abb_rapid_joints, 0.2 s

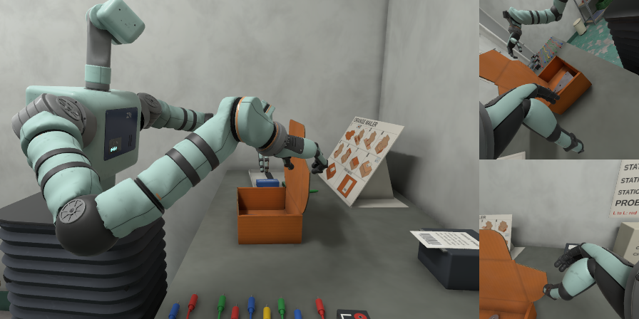R joints 47 49 -12 102 86 -77 81, 591 -183 216, 11 73 -68, 99 -12 3, 35, tips 13 15 104, 17 63 105, 3 63 105. L joints 53 64 -33 100 129 -89 -16, 488 217 121, 0 -1 -100, -16 99 -1, 81, tips 12 7 104, 18 -86 105, 4 -86 105. Torso joints 236. Base. Camera 537 -852 368, -12 97 -20, 99 12 0
T_ROB_R: MoveAbsJ [47.4,49.0,-11.5,102.4,86.2,-77.0,80.7], vmax, fine, tool0;
T_ROB_R: g_MoveTo 35.4;
T_ROB_R: Set_thumb [12.9,15.0,104.2];
T_ROB_R: Set_index [17.3,62.8,105.2];
T_ROB_R: Set_middle [3.5,63.2,104.9];
T_ROB_L: MoveAbsJ [53.4,64.4,-33.2,99.9,128.6,-89.1,-16.0], vmax, fine, tool0;
T_ROB_L: g_MoveTo 80.6;
T_ROB_L: Set_thumb [12.5,7.0,104.0];
T_ROB_L: Set_index [17.8,-86.0,104.9];
T_ROB_L: Set_middle [3.8,-86.3,104.9];
Set_torso [236.4];
Set_base [0.0,0.0,0.0];

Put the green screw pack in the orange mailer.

T_ROB_R: MoveAbsJ [47.5,49.0,-11.6,102.2,86.2,-77.0,80.7], vmax, fine, tool0;
T_ROB_R: g_MoveTo 35.9;
T_ROB_R: Set_thumb [13.1,14.8,104.2];
T_ROB_R: Set_index [17.3,62.7,105.3];
T_ROB_L: MoveAbsJ [53.1,66.2,-32.0,91.9,133.6,-93.4,-22.6], vmax, fine, tool0;
T_ROB_L: g_MoveTo 79.2;
T_ROB_L: Set_thumb [12.5,6.0,104.0];
T_ROB_L: Set_index [17.8,-85.3,104.9];
T_ROB_L: Set_middle [3.8,-86.2,105.0];
Set_base [0.1,0.1,0.0];
